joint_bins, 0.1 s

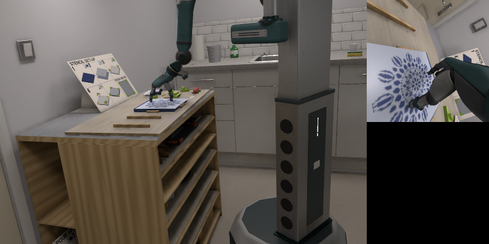R joints -44 64 108 -35 -25, 452 373 899, 28 -8 -95, 44 89 5, 58, tips 22 -4 124, 15 94 126, 7 43 74. Torso joints 841. Base. Camera -869 1216 1227, 77 -57 -28, -61 -79 -9

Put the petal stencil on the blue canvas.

129 127 126 135 147 170 127 129 129 128 128 128 128 128 128 128 128 128 128
